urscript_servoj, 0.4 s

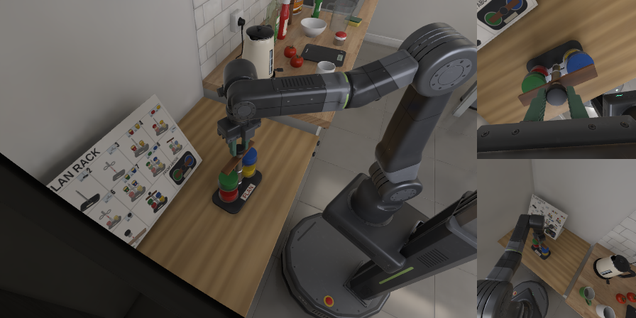R joints -52 25 69 0 86 57, 417 352 218, 0 0 -100, -8 -100 0, 32. Torso joints 370. Camera 76 671 757, 45 -42 -78, -67 -74 2
servoj([-0.9083, 0.4450, 1.2024, 0.0020, 1.4925, 0.9915])
rq_move(180)
set_torso([0.370])

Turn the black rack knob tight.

servoj([-0.9099, 0.4477, 1.2016, -0.0004, 1.4994, 1.8730])
rq_move(255)
